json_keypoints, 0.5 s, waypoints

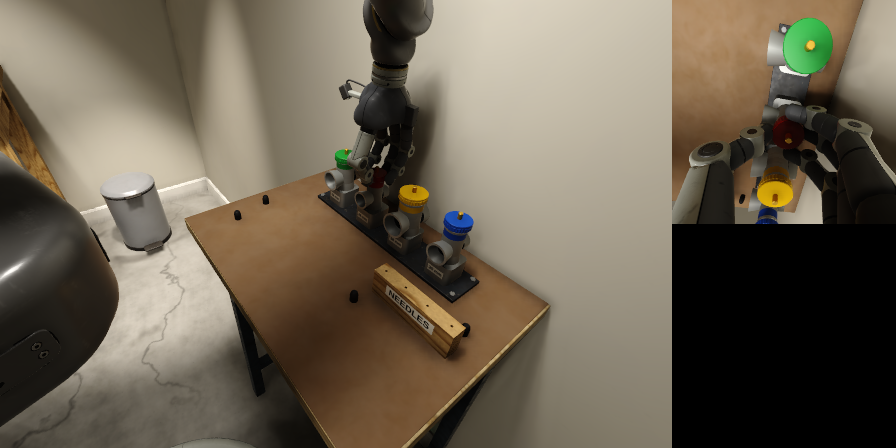R 655 -3 132, 3 4 -100, 99 -16 2, 33, tips 0 -24 174, 30 10 173, 0 32 179, -30 10 173. Camera 118 -279 458, 65 45 -61, 58 -81 3
{"arm": {"points": [651.9, -8.1, 252.2, 628.9, 1.2, 131.8, 681.4, -7.6, 132.9], "thumb": [0.0, -24.1, 174.4], "index": [30.3, 9.9, 172.9], "middle": [0.0, 32.4, 178.7], "ring": [-30.3, 10.2, 173.1]}}

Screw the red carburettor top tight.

{"arm": {"points": [653.4, 0.2, 253.1, 654.2, 18.3, 133.0, 663.4, -19.0, 133.5], "thumb": [0.0, -0.4, 163.7], "index": [30.3, 9.7, 172.9], "middle": [0.0, 6.8, 171.3], "ring": [-30.3, 10.3, 172.7]}}
